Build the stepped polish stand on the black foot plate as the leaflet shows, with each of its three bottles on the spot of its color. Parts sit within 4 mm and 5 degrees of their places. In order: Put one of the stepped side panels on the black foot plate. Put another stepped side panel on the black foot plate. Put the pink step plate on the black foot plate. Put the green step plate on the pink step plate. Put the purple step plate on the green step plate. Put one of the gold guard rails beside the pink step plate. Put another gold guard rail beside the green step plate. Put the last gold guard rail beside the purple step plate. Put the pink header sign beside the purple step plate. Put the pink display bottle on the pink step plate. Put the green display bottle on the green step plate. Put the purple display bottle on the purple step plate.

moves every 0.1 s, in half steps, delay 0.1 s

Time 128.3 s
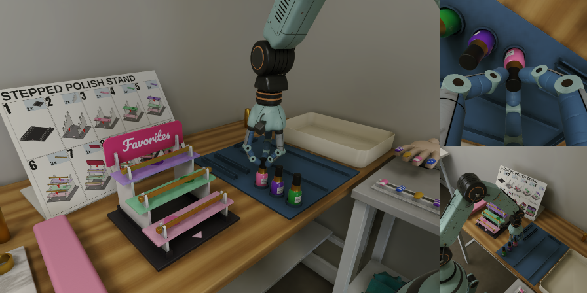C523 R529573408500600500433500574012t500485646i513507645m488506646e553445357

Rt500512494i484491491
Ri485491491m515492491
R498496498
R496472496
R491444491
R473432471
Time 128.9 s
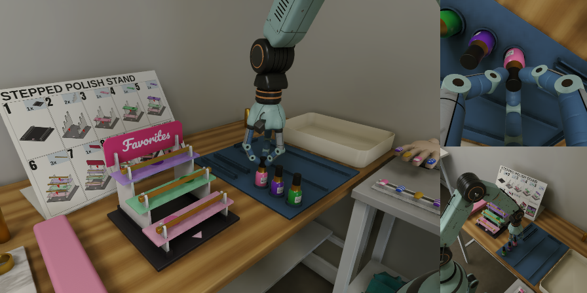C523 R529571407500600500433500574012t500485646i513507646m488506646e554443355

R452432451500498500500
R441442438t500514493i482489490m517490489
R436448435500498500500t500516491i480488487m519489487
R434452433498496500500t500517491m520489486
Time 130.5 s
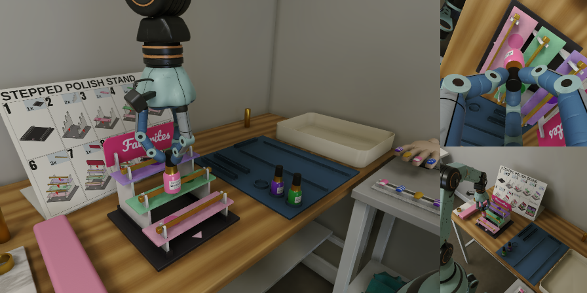C523 R480547357500600500428500569012t500486646i513507646m489506645e545434330

hold
hold
R500500500t500515492i482489488m518491489
Rt500512494i485491491m514493492
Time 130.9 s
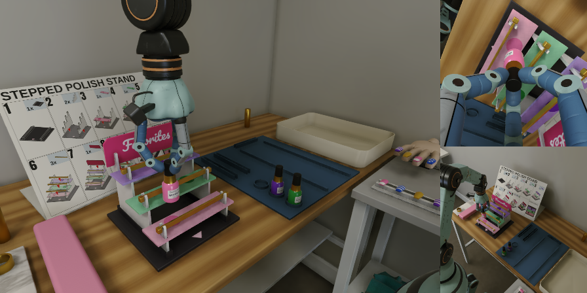C523 R479550357499600500428500569012t500486646i513507646m489506646e544435330

hold
hold
R498518500i486491491
R496538500500498498500
R496544500
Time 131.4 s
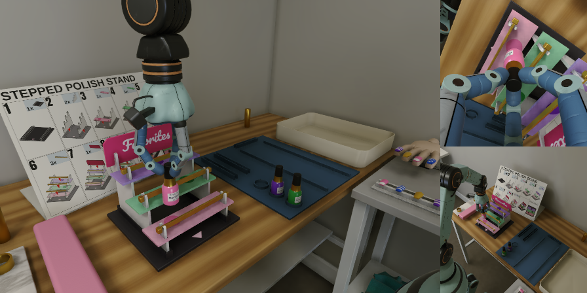C523 R479552356499600500428500569012t500486646i513507646m488507646e543436331

R498538500
R500530500
R500520500
R500516500
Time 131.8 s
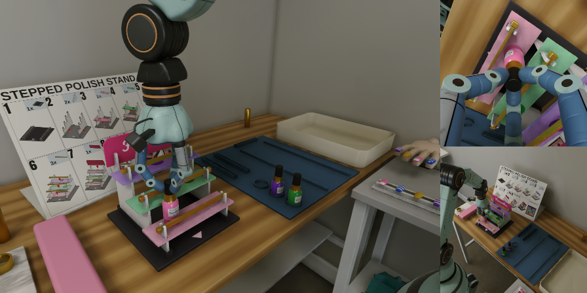C523 R478560357500600500427500569012t500486646i513507646m488507646e538439333

R502514500
R502508500
hold
Rt500514492i482489489m517490489
Rt500516491i480487487m519489487
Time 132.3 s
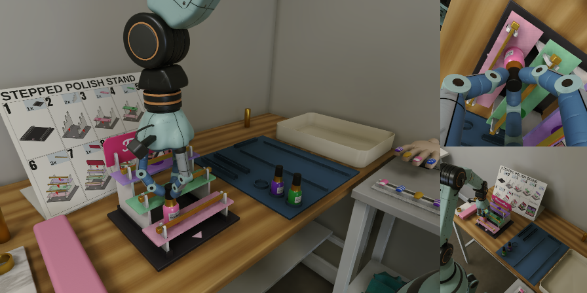C523 R479563357500600500427500569012t500486645i513507646m488507646e537440334

Rt500518490i478486485m521488485
Rt500510495i487492493m513493493
Rt500501500i499499500m501499500
Rt500498500i502501500m498501500
Rt500496500i503502500m497502500
Rt500496500i503502500m496502500
hold
Rt500498500m497502500
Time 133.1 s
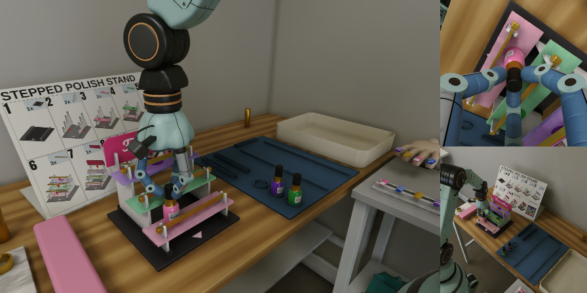C523 R479563357500600500427500569019t500482646i516509646m486508646e537440334

Rt500498500i502501500m497502500
hold
Rt500498501
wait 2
R504474502
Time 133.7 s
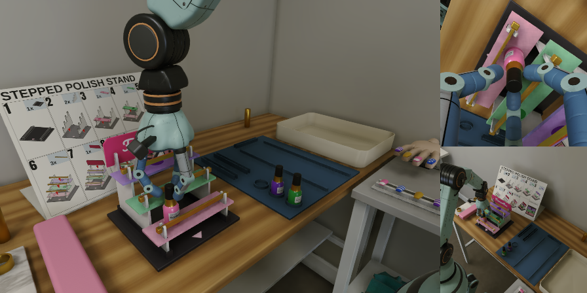C523 R479563357500600500427500569027t500478647i518511646m481511646e537440334

R513448507500502500500
R544450519
R574468532500502498500
R589488541500504498500
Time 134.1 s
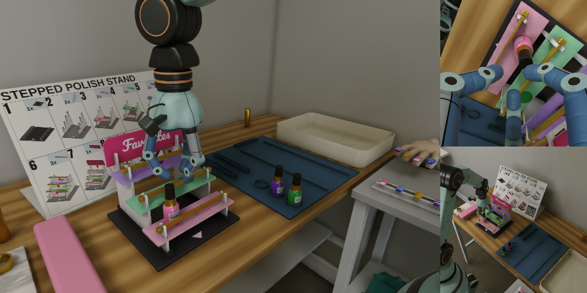C523 R485554360500600500428500570027t500478647i519511646m481511646e543436332

R593500542500504500500
R595508540500504500500
R593514540
R591516540502504498500
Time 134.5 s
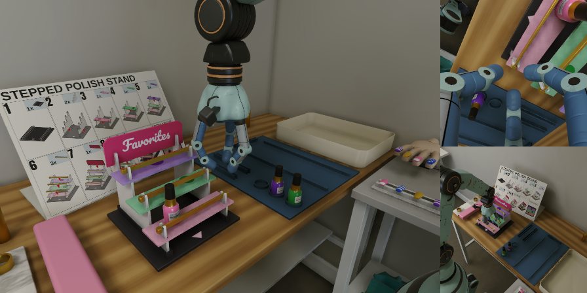C523 R506554368500600500430500572027t500478647i519511646m481511646e554432331

R591518540
R591520540502504500500
R591522540
R587522539502504498500
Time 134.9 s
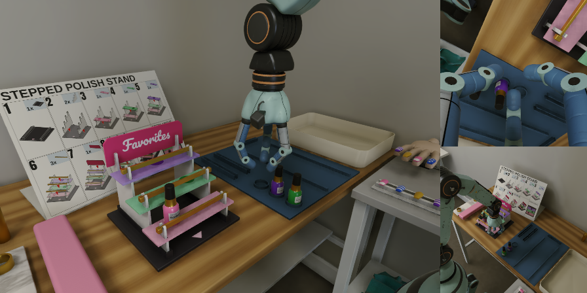C523 R526559377499600500432499573027t500478647i519511646m481511646e560430332

R580522535
R561518527
R540512518500502500500
R519506510
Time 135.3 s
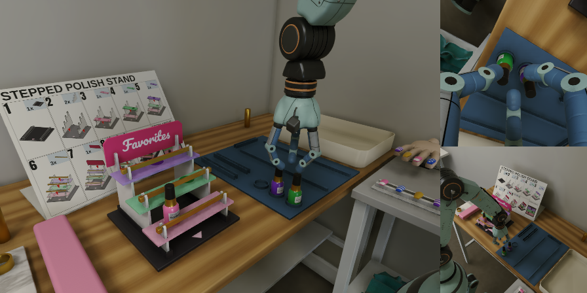C523 R541563384500600500433500574027t500478647i519511646m481511646e563431336

hold
hold
hold
R511514511
